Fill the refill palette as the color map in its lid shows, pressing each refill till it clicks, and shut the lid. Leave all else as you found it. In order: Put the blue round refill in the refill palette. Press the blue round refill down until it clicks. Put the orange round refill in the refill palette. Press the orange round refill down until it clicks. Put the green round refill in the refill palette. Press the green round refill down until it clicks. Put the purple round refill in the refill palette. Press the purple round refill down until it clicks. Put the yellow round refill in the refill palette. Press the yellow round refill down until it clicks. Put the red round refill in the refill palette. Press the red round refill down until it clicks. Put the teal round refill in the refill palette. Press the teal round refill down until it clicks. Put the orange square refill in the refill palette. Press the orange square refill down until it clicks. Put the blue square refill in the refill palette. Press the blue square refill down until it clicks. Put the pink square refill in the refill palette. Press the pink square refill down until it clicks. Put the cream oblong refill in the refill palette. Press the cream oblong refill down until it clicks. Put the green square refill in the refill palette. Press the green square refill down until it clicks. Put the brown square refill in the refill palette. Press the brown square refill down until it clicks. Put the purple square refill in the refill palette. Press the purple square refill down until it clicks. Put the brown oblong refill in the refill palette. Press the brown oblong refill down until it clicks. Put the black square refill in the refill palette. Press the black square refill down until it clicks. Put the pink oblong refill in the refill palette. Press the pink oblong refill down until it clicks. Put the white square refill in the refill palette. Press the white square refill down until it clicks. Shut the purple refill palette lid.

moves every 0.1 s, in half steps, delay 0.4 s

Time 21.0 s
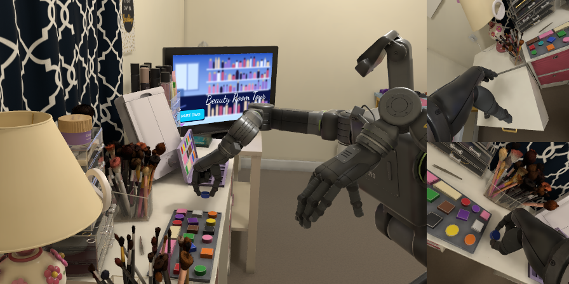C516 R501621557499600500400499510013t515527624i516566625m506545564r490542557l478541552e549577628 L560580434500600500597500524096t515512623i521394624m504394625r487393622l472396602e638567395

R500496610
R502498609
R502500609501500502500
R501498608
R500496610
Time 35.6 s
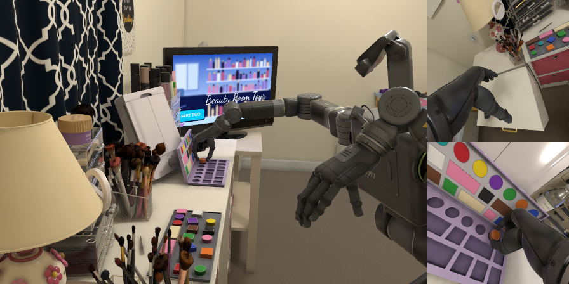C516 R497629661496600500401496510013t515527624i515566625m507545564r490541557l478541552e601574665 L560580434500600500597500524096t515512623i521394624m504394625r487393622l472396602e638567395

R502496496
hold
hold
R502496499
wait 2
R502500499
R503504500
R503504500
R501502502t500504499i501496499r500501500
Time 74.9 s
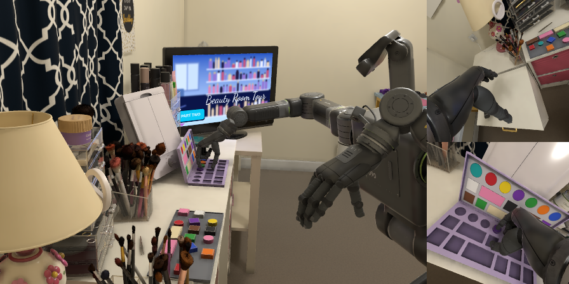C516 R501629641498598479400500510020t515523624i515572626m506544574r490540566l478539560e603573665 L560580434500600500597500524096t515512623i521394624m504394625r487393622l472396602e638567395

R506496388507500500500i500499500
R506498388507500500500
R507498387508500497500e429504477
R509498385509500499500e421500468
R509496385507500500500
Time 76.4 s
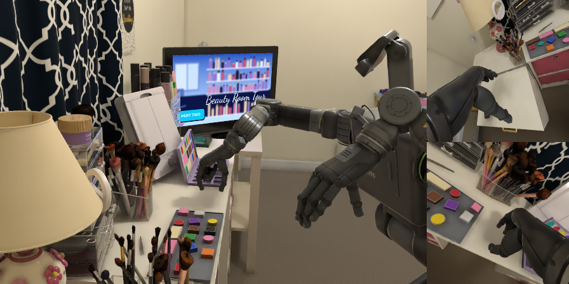C516 R506621561500600497401500511029t515516624i515577625m506544574r490540566l478539560e555575636 L560580434500600500597500524096t515512623i521394624m504394625r487393622l472396602e638567395

R506522437
R505532469
R501520492
hold
hold
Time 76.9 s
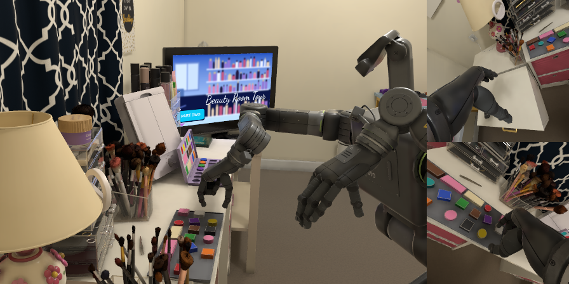C516 R508622533501600500401501511029t515516624i515577625m506544574r490540566l478539560e540575609 L560580434500600500597500524096t515512623i521394624m504394625r487393622l472396602e639567395

hold
hold
hold
R501500504
R502500506
hold
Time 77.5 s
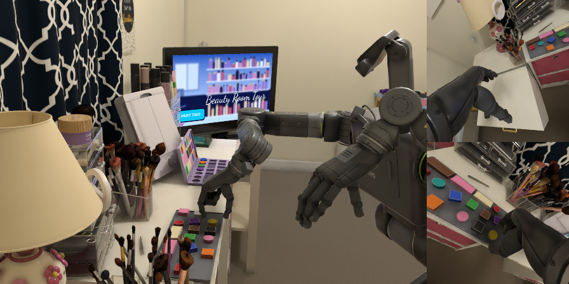C516 R508626528500600500401501511029t515516624i515577625m506544574r490540566l478539560e539577605 L560580434500600500597500524096t515512623i521394624m504394625r487393622l472396602e639567395

hold
hold
R501510502
R501520502
R501522502
R501516502t500503500i500497500
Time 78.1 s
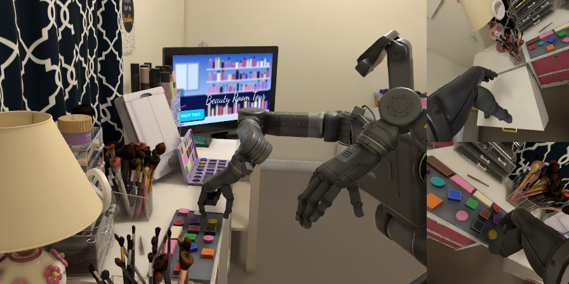C516 R508627529500600500401501511029t515516624i515577625m506544574r490540566l478539560e539578606 L560580434500600500597500524096t515512623i521394624m504394625r487393622l472396602e639567395

R501510502t500509500i500492500
Rt500512500i500488500
R501500502t500505500i500494500
Rt501505499i501494499m500500499r500500499l501500499
Rt500507498i501493498m500500497r500500497l501500497
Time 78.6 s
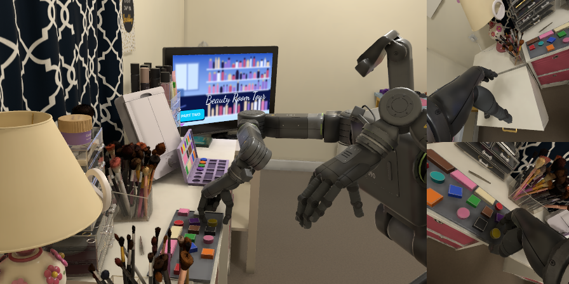C516 R508631529501600500401501511028t515517624i515576625m506544574r490540566l478539560e539580606 L560580434500600500597500524096t515512623i521394624m504394625r487393622l472396602e639567395

hold
R501494502t500506499m500500497r500500497l501500497
R501476504m500500497r500500497l501500497
R500454510m500500497r500500497
R498446538500502500500t501506499i501494499m500500497r500500497l500501498e509468533
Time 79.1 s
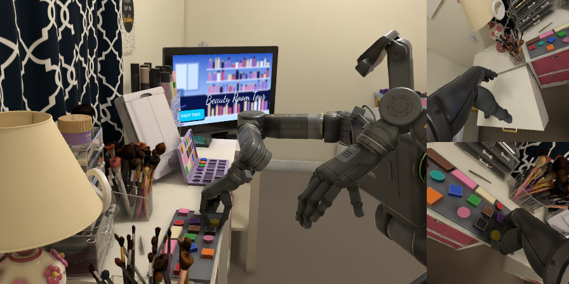C516 R508632529500600500401501511013t515527624i515566625m506544572r490540564l479539558e539581606 L560580434500600500597500524096t515512623i521394624m504394625r487393622l472396602e639567395

R496452570500506500500e519470558
R491470597501512502500m500500497r500501498l500501499e529484575
R489488611501518502500e536496582
R488498614501520502500m500501498l500501499e542502583
R489500611501522502500r499501499l500501499e545502576
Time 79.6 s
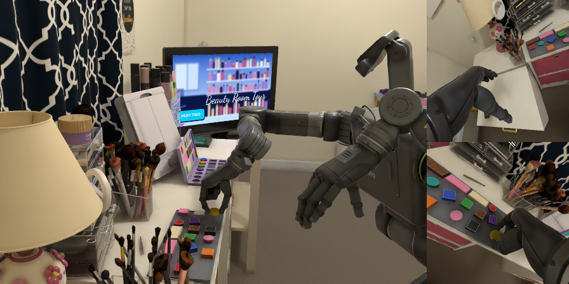C516 R508624532500600500401500511013t515527624i515566625m507544568r490540560l479539554e540577609 L560580433500600500597500524096t515512623i521394624m504394625r487393622l472396602e639567395

R490500613501522502500e549500573
R491498615501522502500e553500568
R491498612501520502500e555500564
R489498611501520502500e556500558
R489498611501520502500e557500553
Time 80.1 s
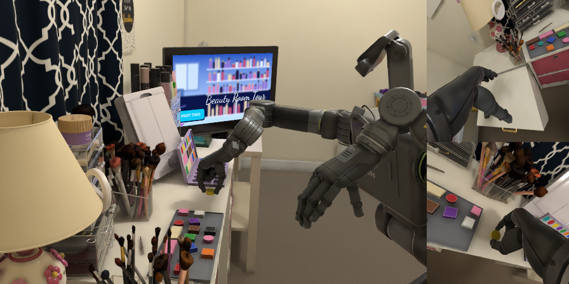C516 R504621563499600500404499529013t515527624i516566625m507545565r490541558l479541553e550575630 L560580434500600500597500524096t515512623i521394624m504394625r487393622l472396602e639567395

R490498613501522502500
R491498612501520502500
R490498613501520502500
R489498611501514502500
R489500611501508502500
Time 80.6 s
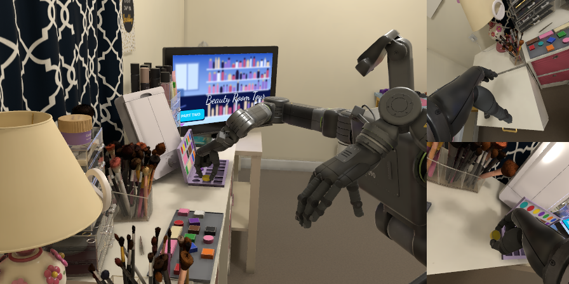C516 R501621593498600501411497546013t515527624i516566625m507545565r490541558l478541552e565575647 L560580434500600500597500524096t515512623i521394624m504394625r487393622l472396602e639567395

R486510601501504502500
R485524582
R484534550
R488536521
R492522503
